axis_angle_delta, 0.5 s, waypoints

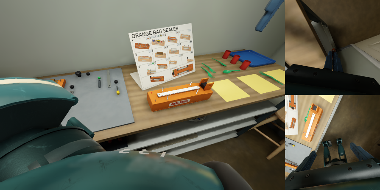R 411 -65 384, 0 0 -100, 0 -100 0, 110. L -145 784 10, -1 0 -100, -24 97 0, 5. Base. Head 34 46. Camera 96 46 434, 57 39 -72, 57 -82 0

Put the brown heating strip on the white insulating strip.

left position: 0.2 -0.1 8.8; rotation: 0.06 0.07 -1.00 0.8; gripper: 0.0
base: 0.0 0.0 0.0
